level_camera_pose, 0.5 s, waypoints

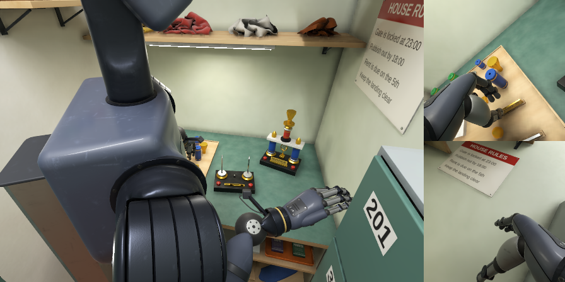R 293 464 379, 81 54 22, 52 -84 14, 96, tips 15 -12 123, 21 106 124, 4 106 125, -13 107 122, -28 104 102. L -120 703 920, 0 100 -1, -23 0 -97, 19, tips 15 -30 124, 23 -63 125, 6 -64 125, -10 -41 66, -21 -39 60. Base. Camera 1602, -1 55 83, 100 1 0
R573616345581554522552416514096t500500500i500500500m500500500r500500500l500500500 L470676480500600499477500403019t500500500i500500500m500500500r500500500l500500500 B500500500

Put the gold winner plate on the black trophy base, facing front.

L469690481500600500476500403019t500501500i500500501
